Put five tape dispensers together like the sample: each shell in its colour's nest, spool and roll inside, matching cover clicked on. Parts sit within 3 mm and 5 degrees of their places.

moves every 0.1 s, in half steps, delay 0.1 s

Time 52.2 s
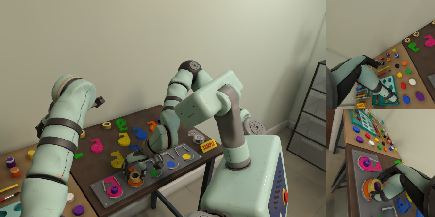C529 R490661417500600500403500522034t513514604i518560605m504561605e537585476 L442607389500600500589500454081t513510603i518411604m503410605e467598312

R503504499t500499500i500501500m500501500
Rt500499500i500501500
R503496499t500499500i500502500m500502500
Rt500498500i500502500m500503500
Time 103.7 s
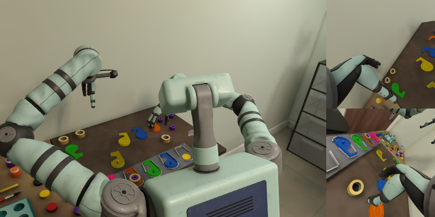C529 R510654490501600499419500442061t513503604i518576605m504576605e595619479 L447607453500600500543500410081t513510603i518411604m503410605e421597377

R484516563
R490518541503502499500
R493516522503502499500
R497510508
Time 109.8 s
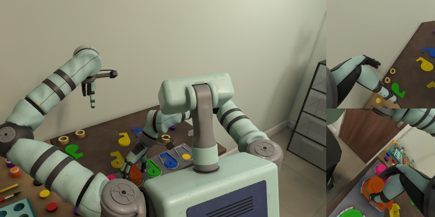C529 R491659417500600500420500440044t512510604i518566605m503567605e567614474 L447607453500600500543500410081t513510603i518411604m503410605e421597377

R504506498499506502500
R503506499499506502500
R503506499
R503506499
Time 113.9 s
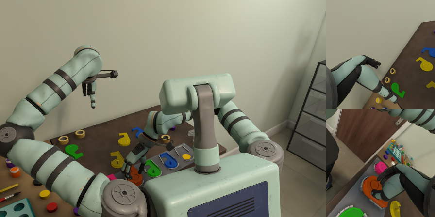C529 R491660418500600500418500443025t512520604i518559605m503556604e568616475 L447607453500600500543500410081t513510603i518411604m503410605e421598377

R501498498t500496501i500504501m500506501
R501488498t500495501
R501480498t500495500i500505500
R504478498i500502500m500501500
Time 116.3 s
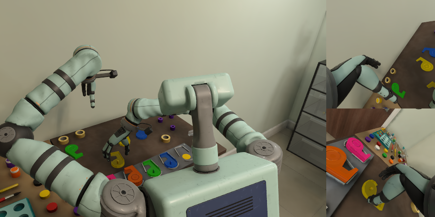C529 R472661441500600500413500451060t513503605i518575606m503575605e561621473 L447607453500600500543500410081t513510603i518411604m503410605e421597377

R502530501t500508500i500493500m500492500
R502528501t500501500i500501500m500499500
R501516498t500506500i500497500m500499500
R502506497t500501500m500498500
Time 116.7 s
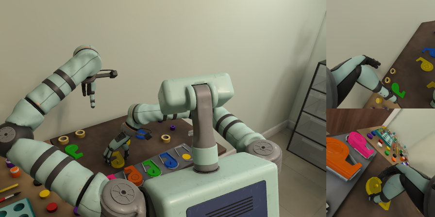C529 R472667442500600500413500450052t513507605i518573606m503571605e562625473 L447607453500600500543500410081t513510603i518411604m503410605e421597377

R504500498t500504500i500494500m500495500
Rt500504500i500496500m500495500
Rt500499500i500496500m500496500
Rt500504500i500499500m500499500
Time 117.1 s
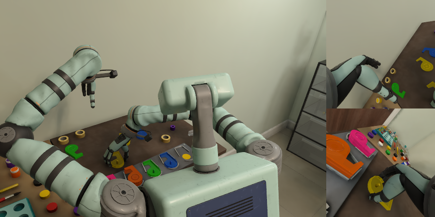C529 R472668442500600500413500450047t513509605i518569606m503568605e562625473 L447607453500600500543500410081t513510603i518411604m503410605e421597377

Rt501511499i500495499m500498499
Rt501518498i500491499m500496499
R503496499m500495499
R501488498t501518497i500489499m500493499
R501478498
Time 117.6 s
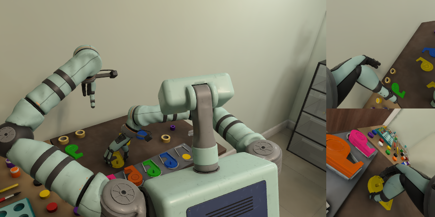C529 R472667442500600500413500450044t513511605i518569605m503568605e562625473 L447607453500600500543500410081t513510603i518411604m503410605e421597377

R503468499e498480499
R506462499
R514458500
R527458503500498500500
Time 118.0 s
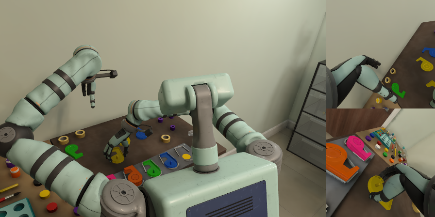C529 R473660442500600500413500450044t513512605i518569605m503568605e563619473 L447607453500600500543500410081t513510603i518411604m503410605e421597377

R551464509
R572474513500496500500
R591484517500494500500
R603490518498492499500
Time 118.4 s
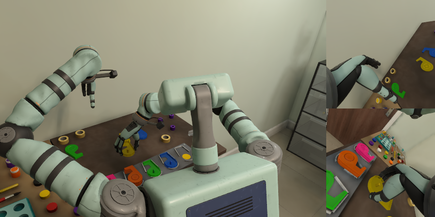C529 R487654445499600500415499448044t513512605i518569605m503568605e576617477 L447607453500600500543500410081t513510603i518411604m503410605e421597377

R609494519499492497500
R608496521501494498500
R606500520501494498500
R607506518498492499500
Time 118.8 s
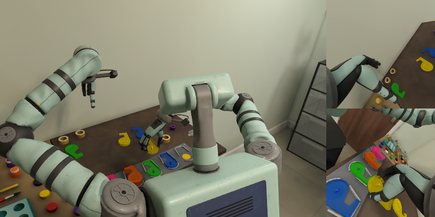C529 R507654449499600501417499445044t513512605i518569605m503568605e593617479 L447607453500600500543500410081t513510603i518411604m503410605e421597377

R609514519498492499500e603506480
R604518519499492497500
R590520514499494497500
R575520512499496497500
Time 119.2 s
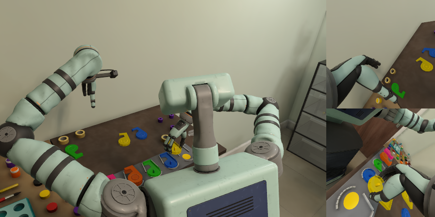C529 R532657453499600500420499440044t513512605i518569605m503568605e622619473 L447607453500600500543500410081t513510603i518411604m503410605e421597377

R551518509499496497500
R530516505
R513512501
R504508500
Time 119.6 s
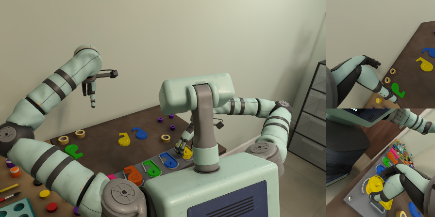C529 R539661455500600500421500438044t513512605i518569605m503568605e629619469 L447607453500600500543500410081t513510603i518411604m503410605e421597377

R501504498
hold
hold
hold
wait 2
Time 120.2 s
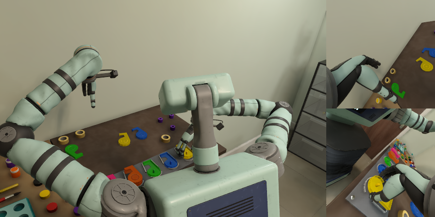C529 R539662455500600500421500438044t513512605i518569605m503568605e629620469 L447607453500600500543500410081t513510603i518411604m503410605e421597377

hold
R499496497
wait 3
R500502500500496500500
R501506503500494500500
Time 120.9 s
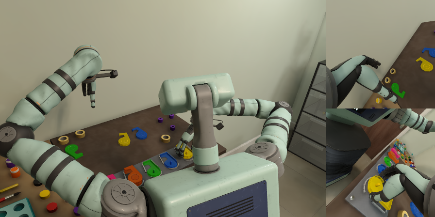C529 R539663455500600500422500437044t513512605i518569605m503568605e628620470 L447607453500600500543500410081t513510603i518411604m503410605e421597377

R502506501500496500500
R501506498i498488499m501493499
R501506498
R501506498t500513498i499491499m501494499
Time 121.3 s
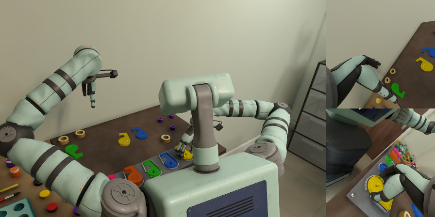C529 R539664455500600500423500436044t513512605i518569606m503568605e628621470 L447607453500600500543500410081t513510603i518411604m503410605e421597377

R499506497t500504500i501497500m500498500
R499504497t500499500i501501500m500501500
R501502498i501502500m500502500
Rt500499500i500503500m500503500
Rt500498500i500503500m500503500
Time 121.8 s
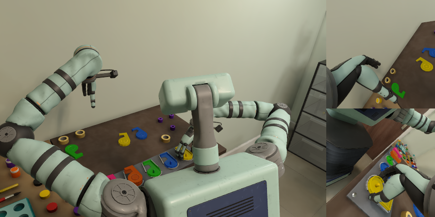C529 R539666455500600500423500436047t513509605i518569606m503568605e628622470 L447607453500600500543500410081t513510603i518411604m503410605e421597377

Rt500494500i500506500m500506500
Ri500506500m500506500
Rt500493500i500506500m500506500
R501498498
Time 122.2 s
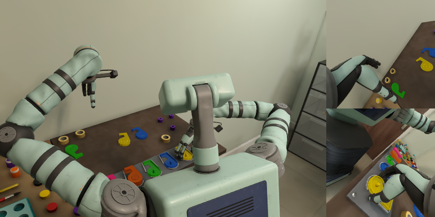C529 R539666455500600500423500436056t513506605i518575606m503574605e628622470 L447607453500600500543500410081t513510603i518411604m503410605e421598377

R501490498t500496500m500503501
R501480498t500499500i499499500m500500501
R501468498t500506500i499497500m500497500
R500460500t501500500i500501500m500500499
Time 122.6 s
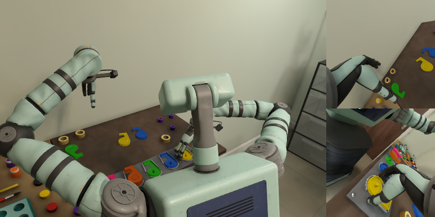C529 R539663455500600500423500436062t513502605i518577606m503576606e628620470 L447607454500600500543500410081t513510603i518411604m503410605e421597377

R498458511500504500500t500505500i500496500m500495500
R495462527500508500500t500508500i500491500m500490500
R492472550500514500500t500511500i500489500m500488500
R488482571500522500500t500509500i500490500m500495500
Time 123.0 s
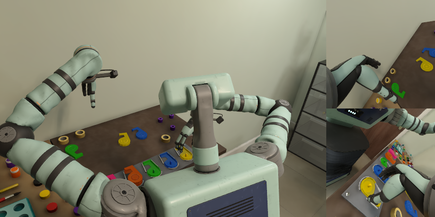C529 R539656458500600500421500438052t513507605i518572606m503571605e628618470 L447607453500600500543500410081t513510603i518411604m503410605e421597377

R485490587502526501500t500503500i500495500m500496500e486498508
R484494596502528501500t500499500i500499500m500499500
R484496601502530501500t500505499i500496499m500496499
R484496601502530501500t500502500i500499500m500499500
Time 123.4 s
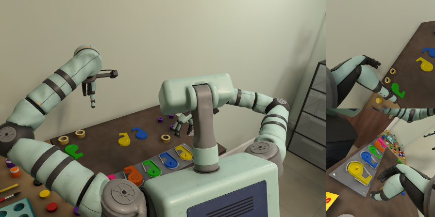C529 R535654477500600499411499454037t513514605i518564606m503564605e625617471 L447607453500600500543500410081t513510603i518411604m503410605e421598377

R484496601503530499500t500506499i500495499m500498500
R482496600503530499500t500499500i500501500m500500501
R481498601503530499500
R482500600502530501500m500501500
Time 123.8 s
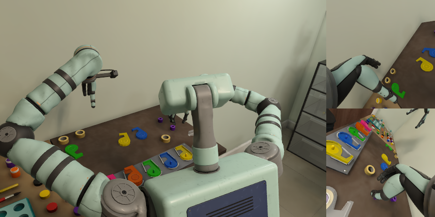C529 R531653502500600499403500477031t513518604i518561605m503562605e615619475 L447607453500600500543500410081t513510603i518411604m503410605e421597377

R484504601502530501500e440504516
R484508596503530499500
R485512583503526499500
R488518564503520499500
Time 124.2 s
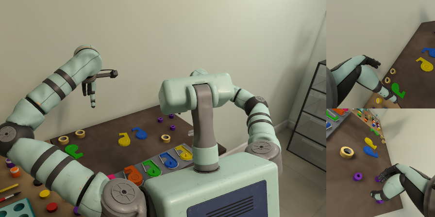C529 R528654522500600499400500496034t513516604i518562605m503563605e606620478 L447607453500600500543500410081t513510603i518411604m503410605e421597376

R492518542504514500500
R497514524504508500500
R499510509
R500506500
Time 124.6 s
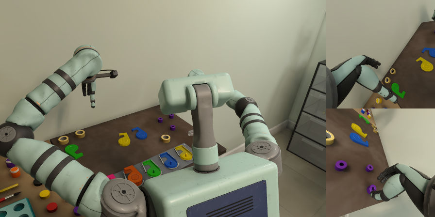C529 R526659532500600500400500507034t513516604i518562605m503563605e598623479 L447607453500600500543500410081t513510603i518411604m503410605e421597376

hold
R500498496500500500500
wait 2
R501496498
hold
R501504498
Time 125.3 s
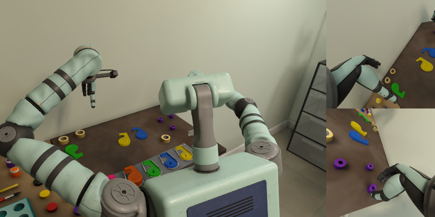C529 R526660533500600500400500507034t513516604i518562605m503563605e598623479 L447607453500600500543500410081t513510603i518411604m503410605e421597376

R503516499t500501500i500499500m500499500
R503522499500502500500t500505500i500494500m500493500
R501520498i500490500m500490500
R499512497t500505500i500495500m500495500
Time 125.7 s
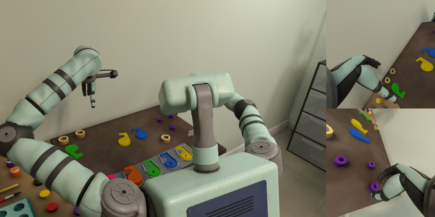C529 R526664533500600500400500508028t513518604i518559605m503559605e598625479 L447607453500600500543500410081t513510603i518411604m503410605e421597377

R500506496t500504500i500495500m500495500
Rt500504500
Rt500501500i500499500m500499500
Rt500507499i500496499m500498499
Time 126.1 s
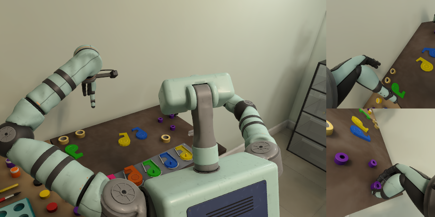C529 R526666533500600500400500508020t513521605i518554606m503554606e598626479 L447607453500600500543500410081t513510603i518411604m503410605e421597376

Rt501513496i500492497m500497498
Rt501515496i500490497m500495498
Rt501516495i499489497m500493498
hold
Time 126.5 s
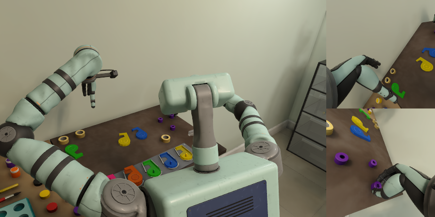C529 R526666533500600500400500508017t513524604i518553605m503553605e598626479 L447607453500600500543500410081t513510603i518411604m503410605e421597377

hold
hold
hold
R502496497
hold
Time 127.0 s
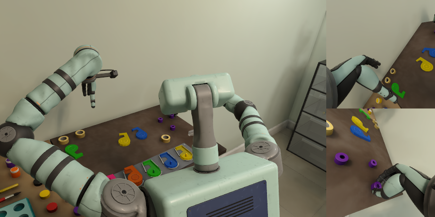C529 R526666533500600500400500508017t513524604i517553605m503553605e598626479 L447607453500600500543500410081t513510603i518411604m503410605e421597377

hold
R502488497
R502478497
R499468497
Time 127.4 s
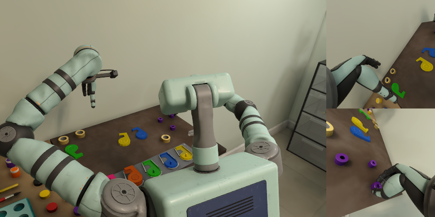C529 R526664533500600500400500508017t513524604i517553605m503553605e598625479 L447607453500600500543500410081t513510603i518411604m503410605e421597376

R500462496
R502458485500496500500
R505462473500492500500
R510470450500486500500e528486497
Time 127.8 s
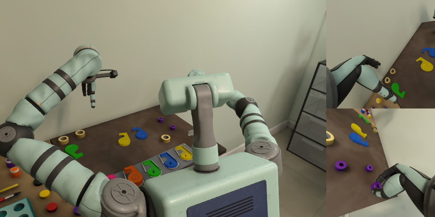C529 R526656530500600500400500505017t513524604i517553605m503553605e600621479 L447607453500600500543500410081t513510603i518411604m503410605e421597376

R513480428500480500500e545488493
R517488409500474500500
R519492399500470500500
R518494393497470501500
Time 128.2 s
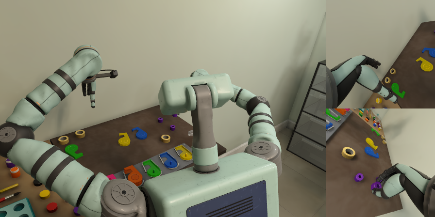C529 R530653512500600501401500487017t513524604i517553605m503553605e612619476 L447607453500600500543500410081t513510603i518411604m503410605e421598377

R518498393497470501500
R518498393498468499500
R518498393498468499500
R518498393498470499500e527490487
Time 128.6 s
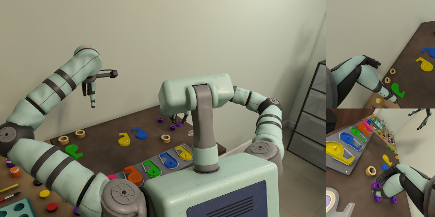C529 R533653492500600501405500468017t513524604i517553605m503553605e620619473 L447607453500600500543500410081t513510603i518411604m503410605e421598377

R518496393497470501500
R518496393497468501500
R519500396498470499500
R514506410498474499500
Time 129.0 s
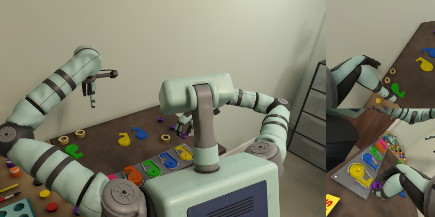C529 R537653469499600501415500447017t513524604i517553605m503553605e626617470 L447607453500600500543500410081t513510603i518411604m503410605e421597377

R512512425497478501500
R510514447497484501500
R506514468498490499500
R502512485
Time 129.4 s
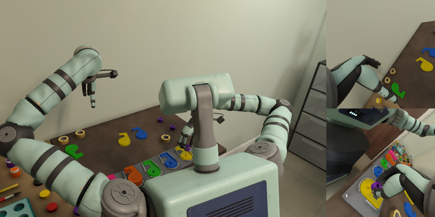C529 R539657455500600501424500435017t513524604i517553605m503553605e628618469 L447607453500600500543500410081t513510603i518411604m503410605e421597377

R502508494
hold
hold
hold
R498500499
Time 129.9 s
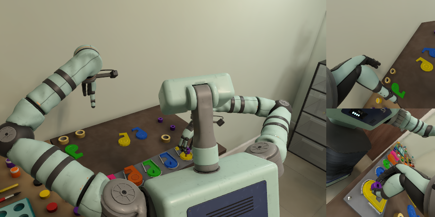C529 R539658454500600500424500435017t513524604i517553605m503553605e628618470 L447607453500600500543500410081t513510603i518411604m503410605e421597377

R498506499
R498510499
R498512499
R501510498
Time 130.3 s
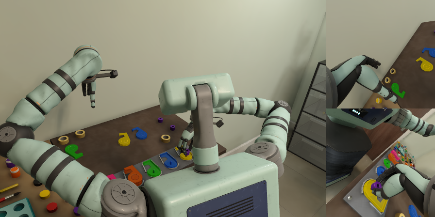C529 R539661454500600500424500435017t513524604i517553605m503553605e627620470 L447607453500600500543500410081t513510603i518411604m503410605e421597377

R501506498t501511497i500492497m501495498
R499504497t500504499i500497499m500498499
R499502497t500499500i500501500m500501500
Rt500499500i500502500m500502500
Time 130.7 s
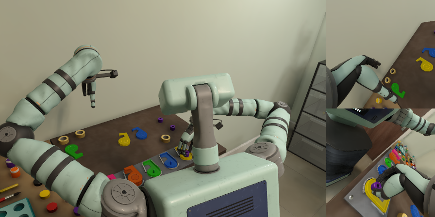C529 R539662454500600500424500435019t512522604i518553605m503553605e628621470 L447607453500600500543500410081t513510603i518411604m503410605e421597377

R501496498t500499500i500502500m500502500
R501494498t500498500i500503500m500503500
R501494498t500495500i500506500m500506500
Rt500496500
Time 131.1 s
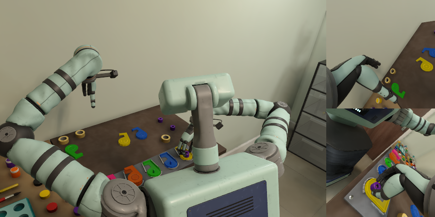C529 R539662454500600500424500435025t512519604i518557605m503557606e628620470 L447607453500600500543500410081t513510603i518411604m503410605e421597377

R501496498t500499500
hold
hold
R501488498t500498500i500502500m500502500
R500478500
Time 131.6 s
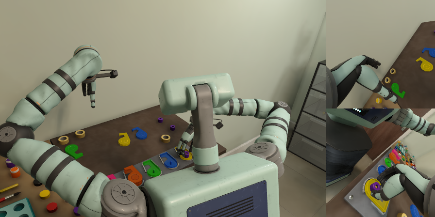C529 R539662454500600500424500435030t512518604i518561605m503561606e628620470 L447607453500600500543500410081t513510603i518411604m503410605e421597377

R496468507500502500500
R491464518500506500500
R485470538500514500500
R478482557500520500500
